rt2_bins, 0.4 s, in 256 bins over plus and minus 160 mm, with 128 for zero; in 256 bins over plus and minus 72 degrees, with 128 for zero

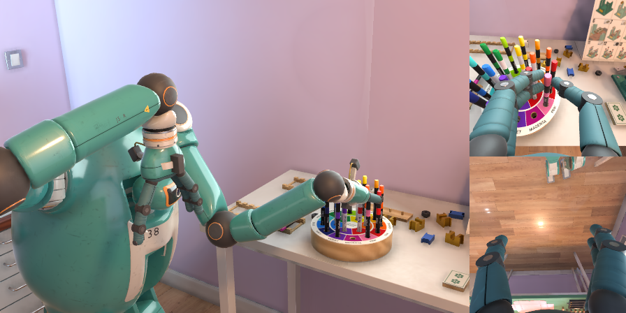R 303 -189 334, 0 0 -100, 18 98 -1, 126, tips 0 -75 146, 12 74 147, -12 74 147. L 534 391 174, 19 87 -46, 98 -21 1, 10, tips 0 14 145, 12 -13 147, -12 -13 146. Base. Camera 829 -924 764, -44 84 -33, 89 45 -5

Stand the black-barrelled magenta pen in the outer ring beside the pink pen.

0 128 128 128 128 128 128 0 128 128 128 128 128 128 128 128 128 133 141 171 132 122 126 224 128 129 129 128 127 129 128 127 128 128 128 128
